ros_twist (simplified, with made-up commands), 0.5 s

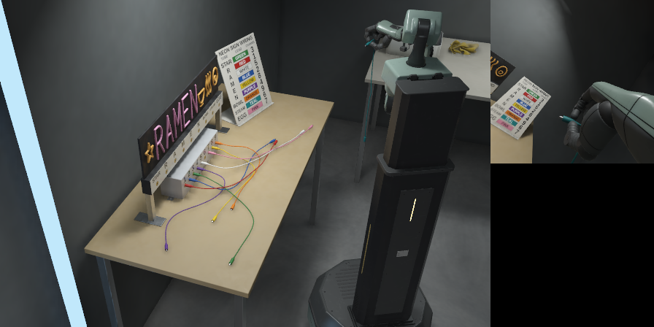R 553 -21 1303, 50 43 -76, 56 51 66, 0, tips 22 45 128, 25 69 131, 8 54 76, -13 52 68. Base. Camera -1654 845 2305, 80 -11 -59, -14 -99 0

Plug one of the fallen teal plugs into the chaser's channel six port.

twist: {linear: {x: 0.001, y: 0.001, z: 0.085}, angular: {x: 0.00, y: 0.00, z: 0.00}}
gripper: {position: 0.000}
thumb: {thumb_x: 0.000, thumb_y: 0.000, thumb_z: 0.000}
index: {index_x: 0.000, index_y: 0.000, index_z: 0.000}
middle: {middle_x: 0.000, middle_y: 0.000, middle_z: 0.000}
ring: {ring_x: 0.000, ring_y: 0.000, ring_z: 0.000}
cmd_vel: {linear: {x: 0.000, y: 0.000}, angular: {z: 0.000}}
